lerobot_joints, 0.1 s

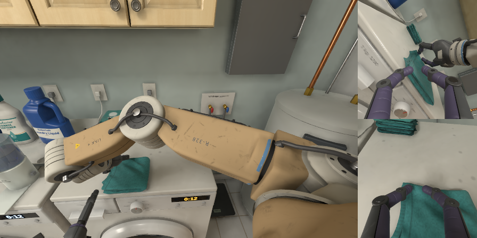R joints 98 -12 -124 58 -82 -22 -67, 572 -186 44, 58 -48 -66, -63 -77 1, 18, tips 0 -18 146, 0 17 146. L joints 6 1 -38 101 -2 -17 157, 459 -52 48, 76 -64 -7, -24 -38 89, 15, tips 0 16 146, 0 -16 146. Torso joints 457. Base. Head -45 31. Camera 89 -63 499, 60 -60 -52, -70 -71 0
{"right_j1.pos": 98.2, "right_j2.pos": -12.4, "right_j3.pos": -123.8, "right_j4.pos": 57.9, "right_j5.pos": -81.6, "right_j6.pos": -21.9, "right_j7.pos": -66.9, "right_grip.pos": 15, "right_thumb_x.pos": 0.0, "right_thumb_y.pos": -17.9, "right_thumb_z.pos": 145.8, "right_index_x.pos": 0.0, "right_index_y.pos": 17.1, "right_index_z.pos": 146.4, "left_j1.pos": 5.7, "left_j2.pos": 1.1, "left_j3.pos": -38.2, "left_j4.pos": 101.1, "left_j5.pos": -2.4, "left_j6.pos": -17.1, "left_j7.pos": 157.2, "left_grip.pos": 12, "left_thumb_x.pos": 0.0, "left_thumb_y.pos": 15.9, "left_thumb_z.pos": 145.5, "left_index_x.pos": 0.0, "left_index_y.pos": -15.7, "left_index_z.pos": 146.3, "t1.pos": 457.1, "forward.pos": 0.0, "left.pos": 0.0, "turn_left.pos": 0.0, "pan.pos": -44.7, "tilt.pos": 31.5}

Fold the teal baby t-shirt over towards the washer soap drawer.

{"right_j1.pos": 97.8, "right_j2.pos": -11.9, "right_j3.pos": -124.0, "right_j4.pos": 58.7, "right_j5.pos": -81.3, "right_j6.pos": -22.4, "right_j7.pos": -66.5, "right_grip.pos": 14, "right_thumb_x.pos": 0.0, "right_thumb_y.pos": -18.0, "right_thumb_z.pos": 145.8, "right_index_x.pos": 0.0, "right_index_y.pos": 17.1, "right_index_z.pos": 146.4, "left_j1.pos": 5.7, "left_j2.pos": 1.1, "left_j3.pos": -38.2, "left_j4.pos": 101.1, "left_j5.pos": -2.4, "left_j6.pos": -17.1, "left_j7.pos": 157.2, "left_grip.pos": 12, "left_thumb_x.pos": 0.0, "left_thumb_y.pos": 16.3, "left_thumb_z.pos": 145.6, "left_index_x.pos": 0.0, "left_index_y.pos": -15.5, "left_index_z.pos": 146.4, "t1.pos": 457.1, "forward.pos": 0.2, "left.pos": 0.1, "turn_left.pos": 0.0, "pan.pos": -44.7, "tilt.pos": 31.5}
